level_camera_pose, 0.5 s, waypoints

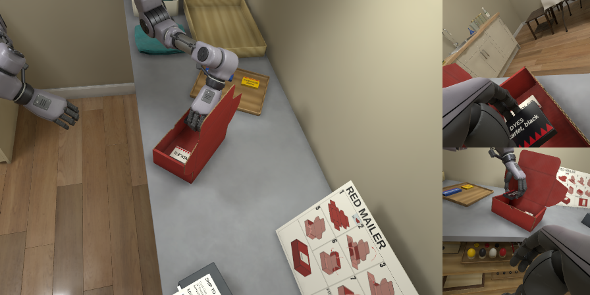R -397 853 721, 9 93 36, 97 0 -25, 39, tips 15 19 125, 23 73 126, 5 74 126, -13 74 121, -34 74 109. L 31 874 752, 0 100 0, 48 0 88, 50, tips 15 -13 125, 23 -79 126, 5 -78 125, -14 -78 122, -33 -73 109. Base. Camera 986, 10 80 59, 99 -12 0
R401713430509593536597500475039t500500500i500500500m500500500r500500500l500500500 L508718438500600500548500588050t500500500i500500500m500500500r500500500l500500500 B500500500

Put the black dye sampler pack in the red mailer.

R401713430509593536597500475040 L507721434500600500548500588036t500488498i499506500m500505500r500502500
